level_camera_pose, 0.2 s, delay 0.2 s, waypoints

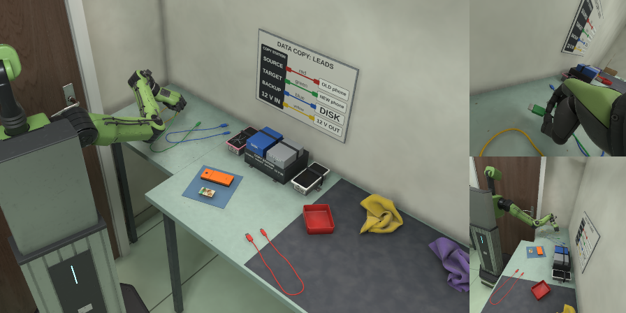R -231 1251 1786, 24 95 22, 95 -18 -26, 0, tips 18 37 106, 20 52 108, 6 44 71, -10 41 63. Base. Camera 1305, 1 65 76, 100 -1 0
R442813697524595522595482474000t500500500i500500500m500500500r500500500 B500500500

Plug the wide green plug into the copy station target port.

R434812695524594525597477495001t501503499i500496498
